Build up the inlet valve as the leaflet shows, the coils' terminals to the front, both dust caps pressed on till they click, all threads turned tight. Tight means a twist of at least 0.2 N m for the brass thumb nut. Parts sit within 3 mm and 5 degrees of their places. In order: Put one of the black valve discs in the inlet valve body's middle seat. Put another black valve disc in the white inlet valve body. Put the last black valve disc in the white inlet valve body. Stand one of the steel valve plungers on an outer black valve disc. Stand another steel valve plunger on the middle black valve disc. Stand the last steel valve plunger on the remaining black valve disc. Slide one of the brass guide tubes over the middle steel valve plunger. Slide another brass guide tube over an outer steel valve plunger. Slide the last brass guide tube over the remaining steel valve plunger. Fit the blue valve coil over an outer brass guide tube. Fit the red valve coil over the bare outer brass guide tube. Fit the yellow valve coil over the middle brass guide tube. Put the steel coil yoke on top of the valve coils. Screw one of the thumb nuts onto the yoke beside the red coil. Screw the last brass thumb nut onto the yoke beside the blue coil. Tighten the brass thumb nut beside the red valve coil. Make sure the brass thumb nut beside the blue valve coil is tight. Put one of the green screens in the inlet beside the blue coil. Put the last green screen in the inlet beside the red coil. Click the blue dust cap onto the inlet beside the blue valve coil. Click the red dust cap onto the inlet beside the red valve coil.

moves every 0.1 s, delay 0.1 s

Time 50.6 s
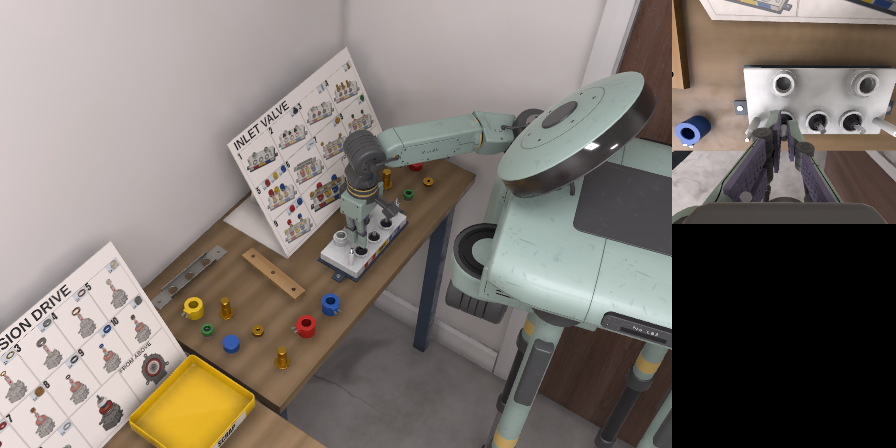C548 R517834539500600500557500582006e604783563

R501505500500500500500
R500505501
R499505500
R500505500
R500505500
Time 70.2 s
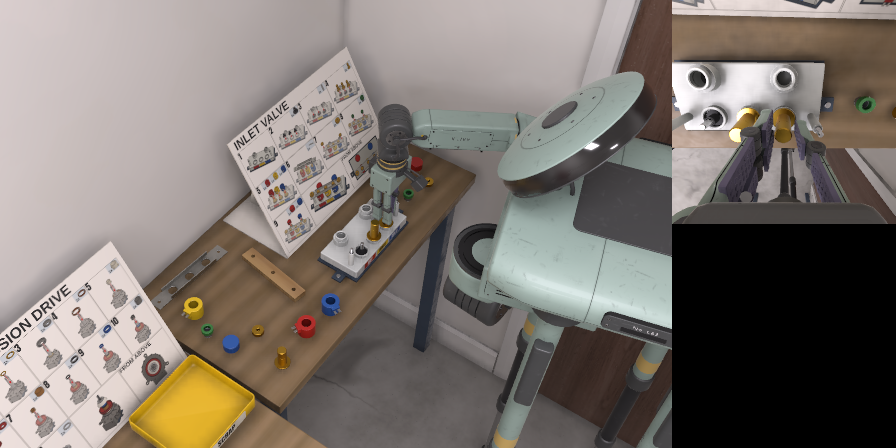C548 R533834558500600500557500582025e623782553

R496472494
R491470486500500500508
R484478475e484479503
R479490466e478480506
R474501458e472484510
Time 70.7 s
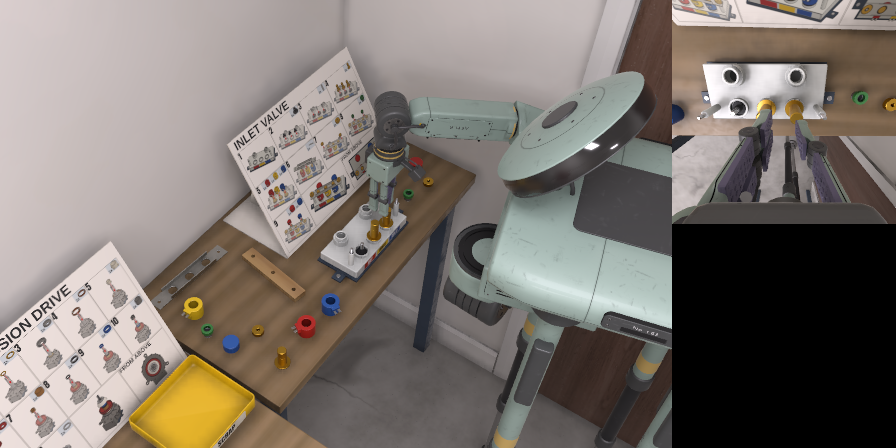C548 R529822553500600500558500582030e619775553

R471506453e465485512
R470508452e458494517
R470508452e451500519
R470509452e446500517
R470509452e441504516
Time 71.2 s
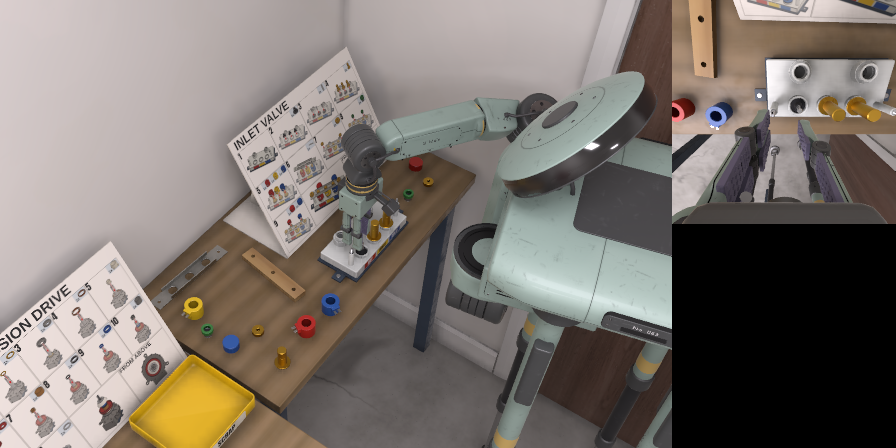C548 R515824529500600501557499582033e599769560

R469508451e436504512
R469508451e431510509
R470508453e434504501
R470508451e434498493
R470508452e432505489
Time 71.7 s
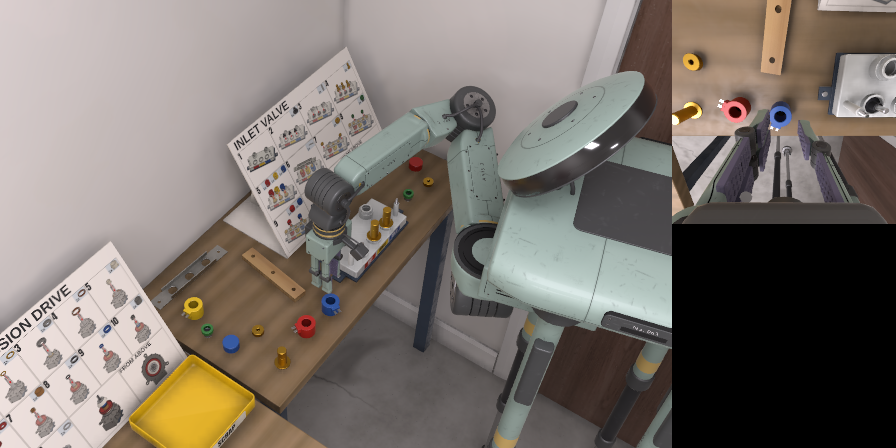C548 R499828504500600500557500582033e566770565

R470508451e433507485
R470509453
R471508455
R476506462e453510479
R482504472e464517485
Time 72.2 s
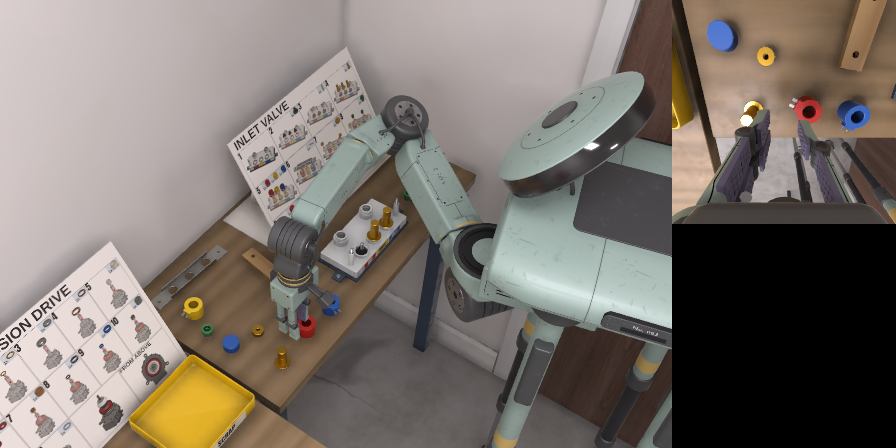C548 R484833479501600500557499582033e532770555

R488503483
R494501492
R498500498
hold
hold
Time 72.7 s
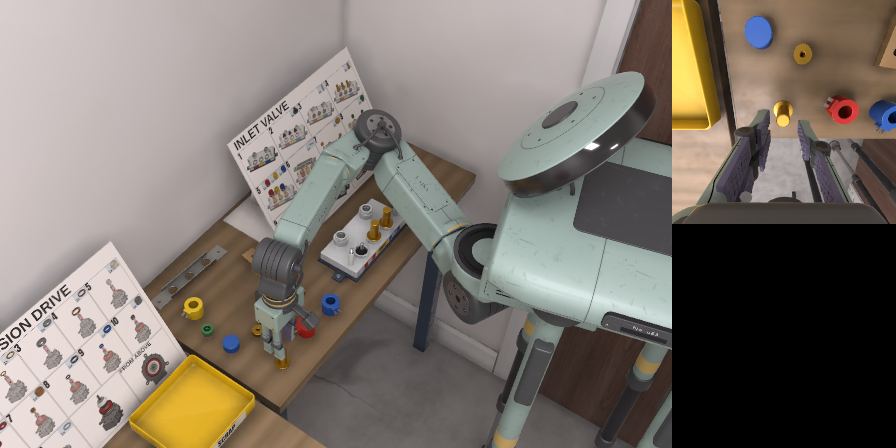C548 R478834471500600500557500582033e522774550

hold
R500507500
R500515500
R500520500
R499520500
R500514500
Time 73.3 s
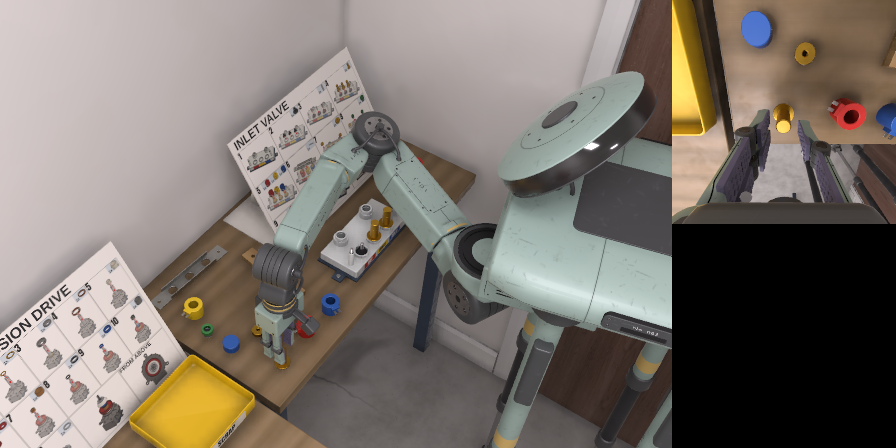C548 R478839471500600500557500582033e521777551

R500506500
hold
hold
R500500500500500500475
hold
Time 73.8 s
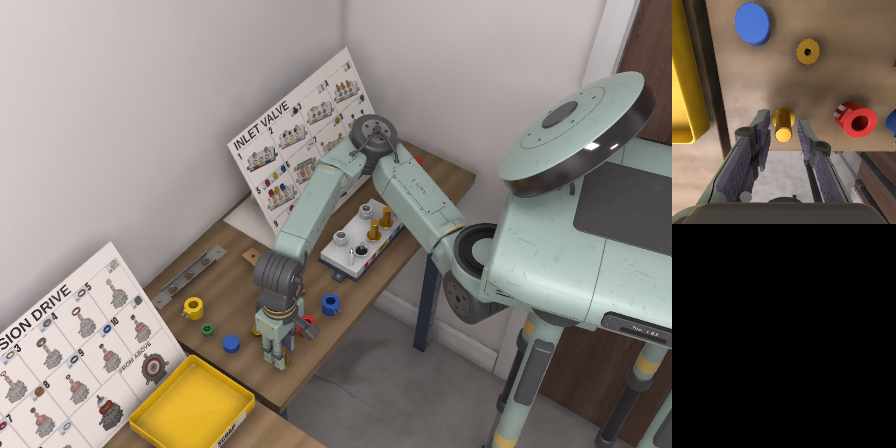C548 R478843471500600500557500582033e521778551

hold
hold
hold
hold
hold
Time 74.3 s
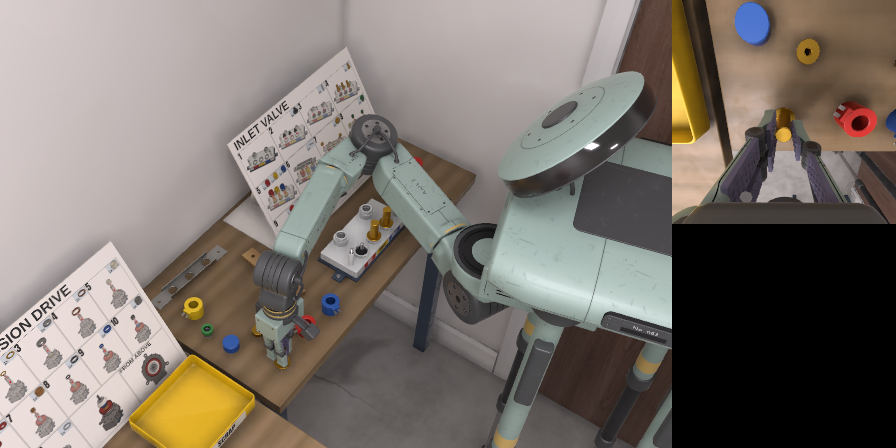C548 R478843471500600500557500582017e521778551

hold
hold
hold
R500492501
R501483502
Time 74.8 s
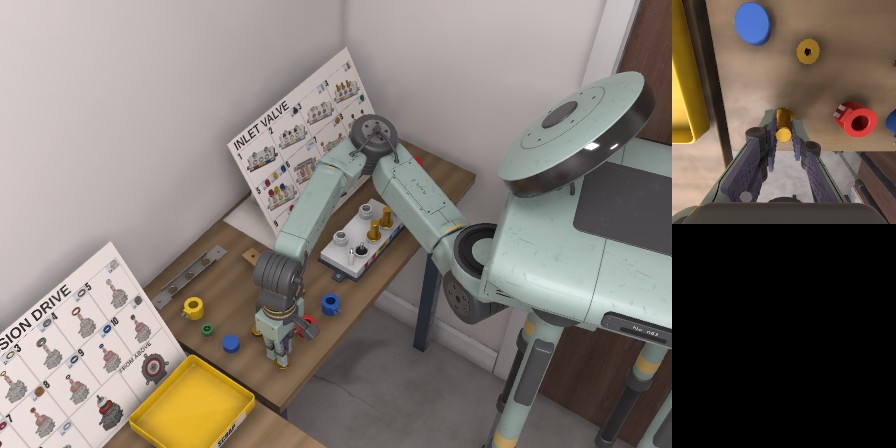C548 R478843471500600500557500582017e521778551

R504473507
R508469513
R515472524
R521479534
R524486541
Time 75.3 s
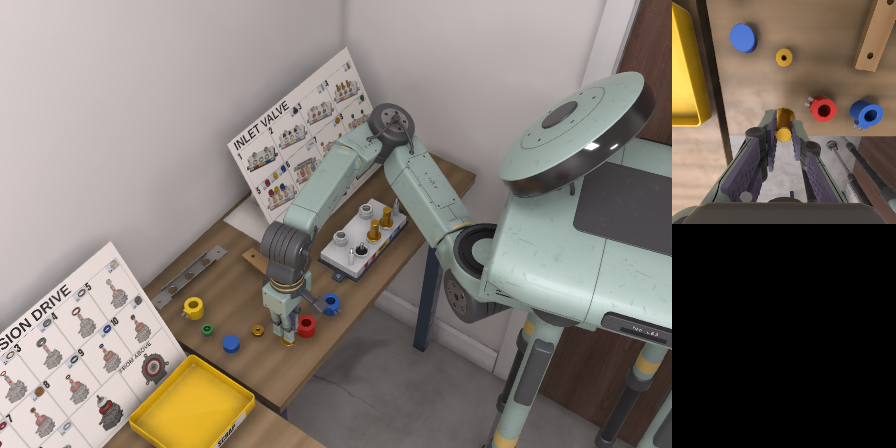C548 R483829478499600500557501582017e528774554

R526490544
R527492545
R527491545
R528491546e556508513
R528491546e561497506
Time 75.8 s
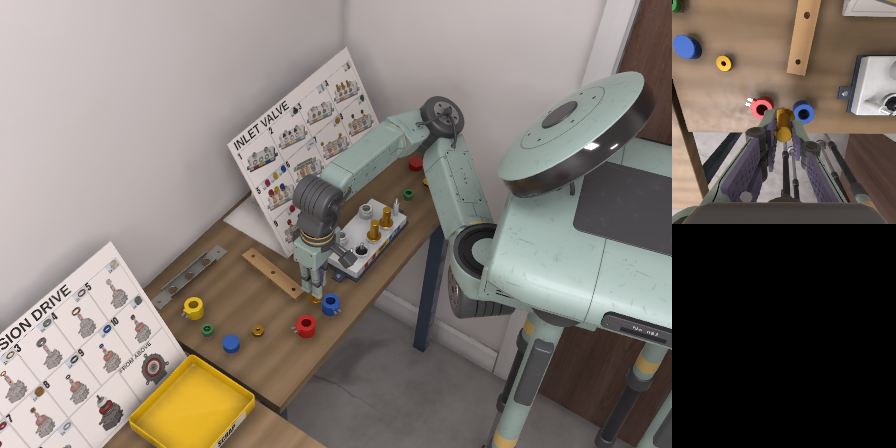C548 R496824501499600500557501582017e554778566

R527492544e561494501
R528491546e564490495
R527491545e557497493
R526492544e552497490
R524496540e547497488
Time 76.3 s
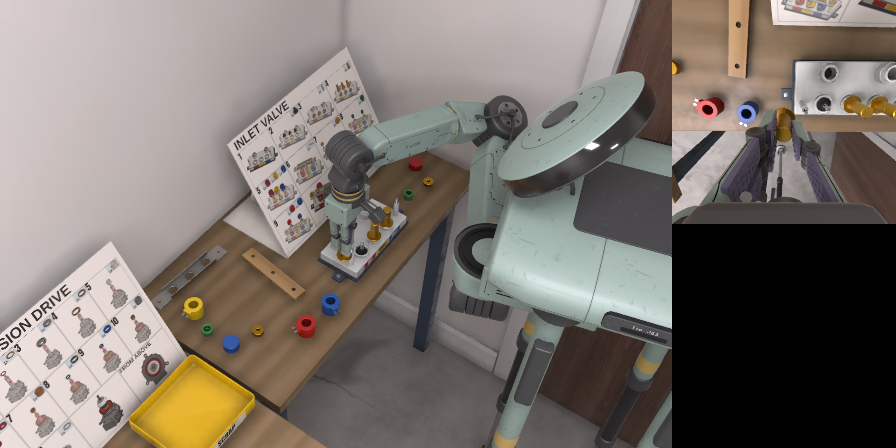C548 R511819524499600499557501582017e586777566

R521500533e536500489
R514510524e524507494
R508519514e516503495
R504519507e510495494
R501511502e506492495
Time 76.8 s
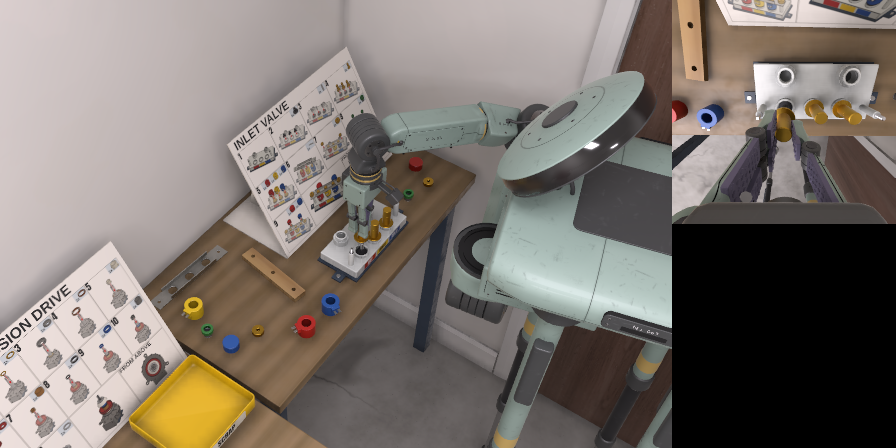C548 R519824538500600500557500582017e604778562

R500505500
R500503500
R500502500
hold
hold
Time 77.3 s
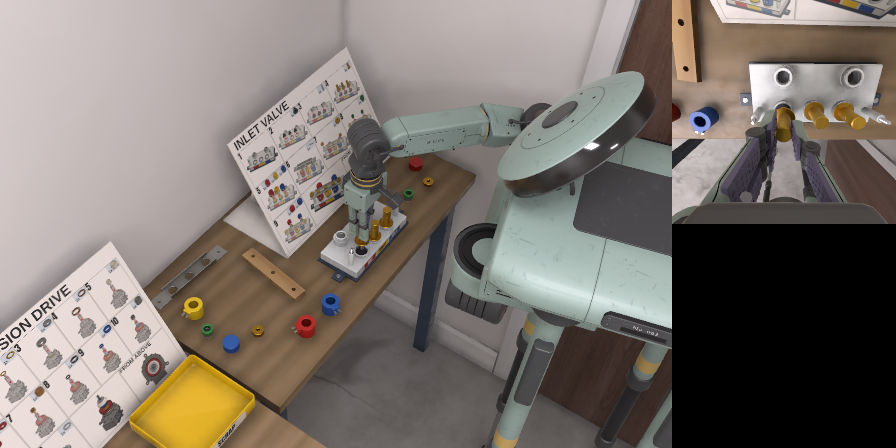C548 R519826538500600500557500582017e606777561

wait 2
R500502499
R500504499
R500505499
R500505500
R500505500
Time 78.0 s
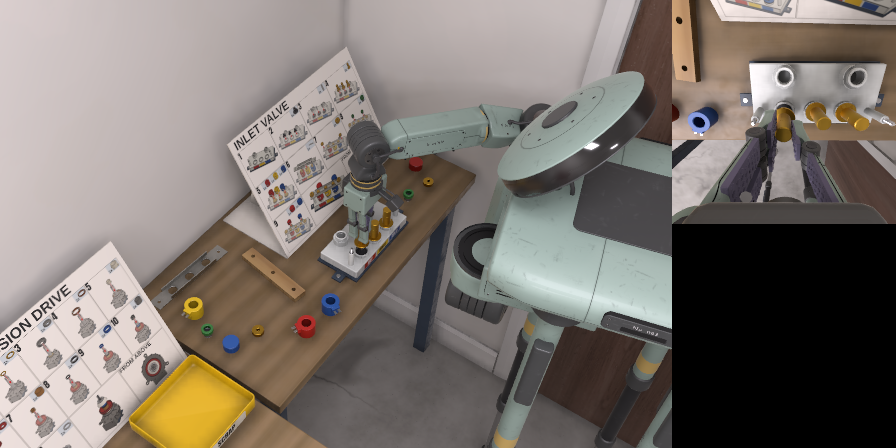C548 R519827538500600500557500582017e606777561

R500505500
R500505500
R500506500
R500506500
R500505500
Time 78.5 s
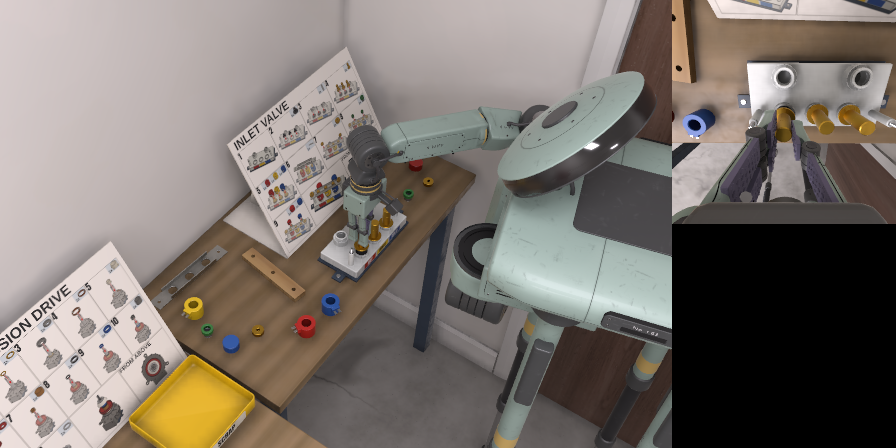C548 R519830538500600500557500582017e606779561

R500505500
R500505500
R500506500
R500504500
R500502500
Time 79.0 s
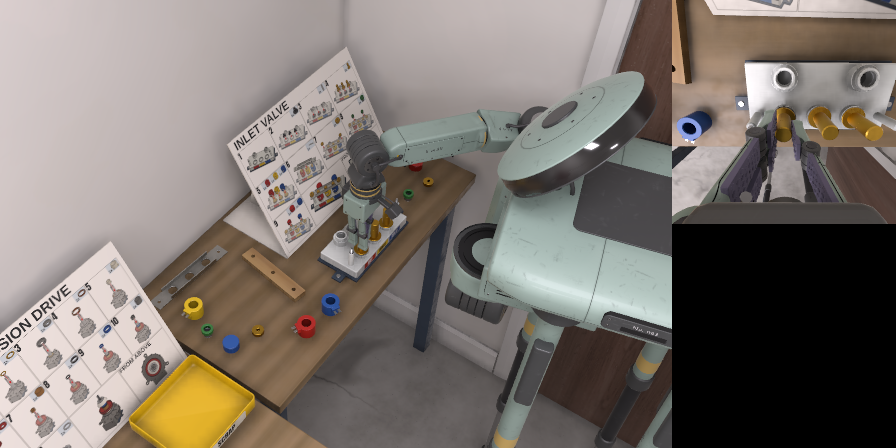C548 R519833538500600500557500582017e606780562

hold
hold
R500500500500500500510
R500500500500500500508
hold
hold
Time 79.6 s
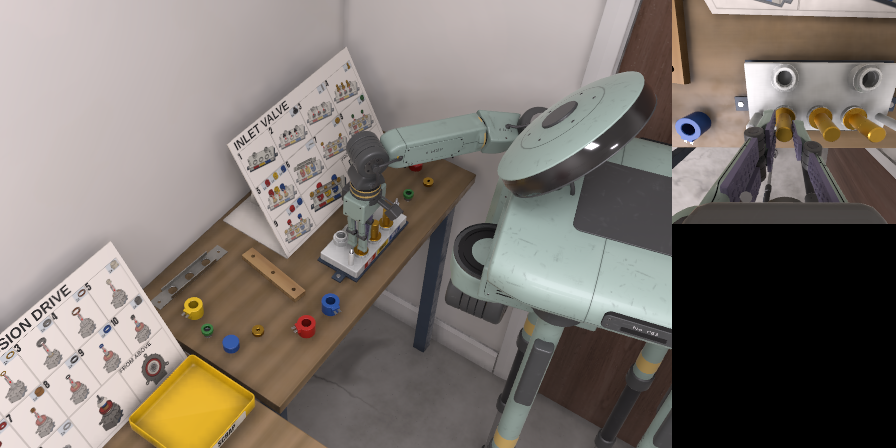C548 R519834538500600500557500582022e606780562

hold
hold
R500491500
R500482499
R498477495500504499500
R495479490500510499527
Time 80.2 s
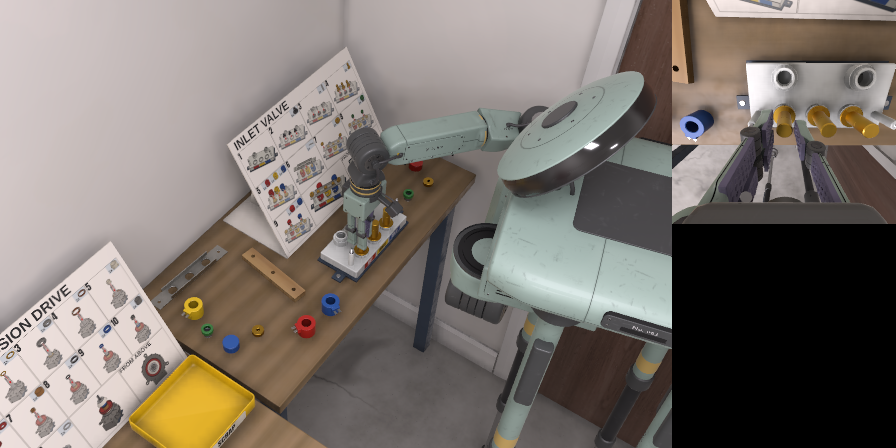C548 R519830538500600500557500582025e606779561

R490487483500518500500e488475496
R487498476500526500500e483476498
R483507466500534500500e470487505
R480511461500540500500e459499511
R479512459500542501500e454506513
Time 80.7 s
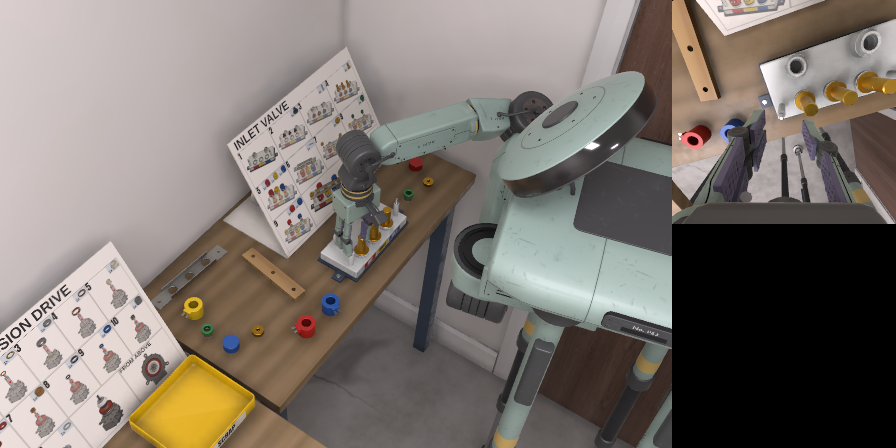C548 R513826527501600500583499555048e596769561

R480511460500541501500e452508511
R483511465499536501500e457506506
R486512473499529500500e467498501
R491516483499519500500
R495519491500510501500
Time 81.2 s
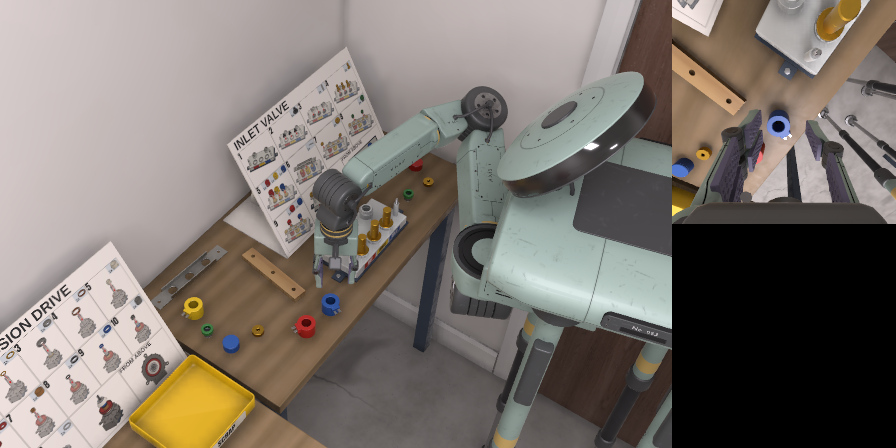C548 R504832508501600500600499492052e574770565

R498516496500504501500
R500508499
hold
hold
hold
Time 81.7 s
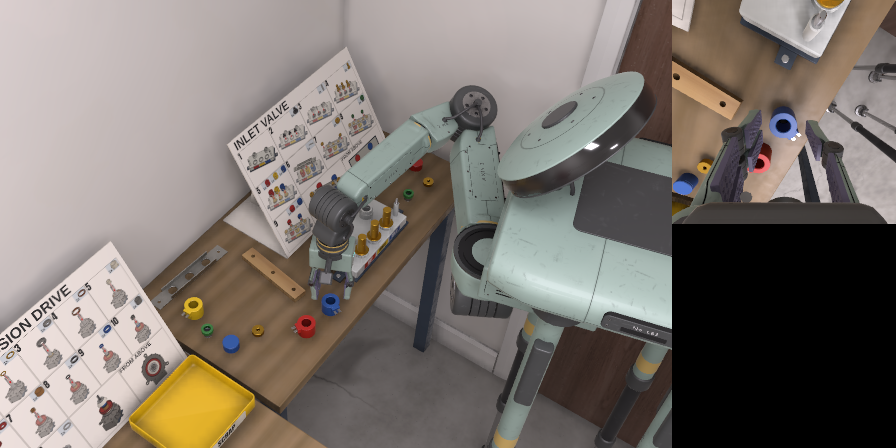C548 R503838506500600500599500483052e570770565

R500506500
R500512500
R499516500
R499516500
R500512500
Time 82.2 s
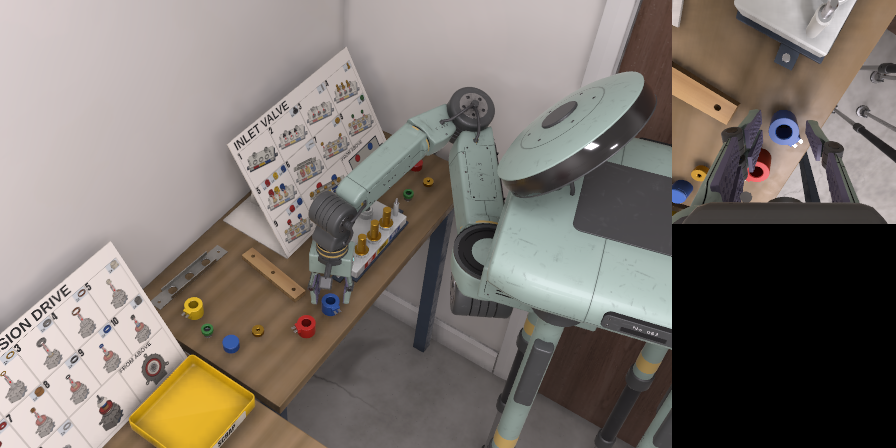C548 R502843506500600500599500483052e570772566

R500506500
hold
hold
R500500500499500500472
hold
hold
